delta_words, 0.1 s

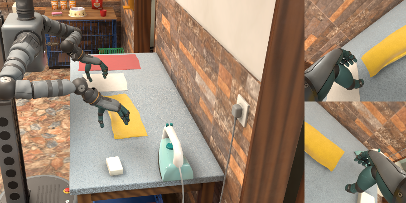R -128 788 1341, 13 99 4, 95 -14 28, 78, tips 15 0 124, 21 93 125, 4 94 125, -13 94 122, -27 92 108. L -249 791 1786, 19 98 7, -94 20 -28, 57, tips 15 -11 124, 21 -82 126, 4 -82 125, -13 -83 122, -27 -85 109. Camera 1684, 2 46 89, 100 -4 0

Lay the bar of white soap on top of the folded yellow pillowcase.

R right 6 up 2 near 53 tipnear 1 tipleft 2 open 3t500499500i500501500m500501500r500501500l500504499 L right 0 close 1t500500500i500499500m500500500r500500500l500500500
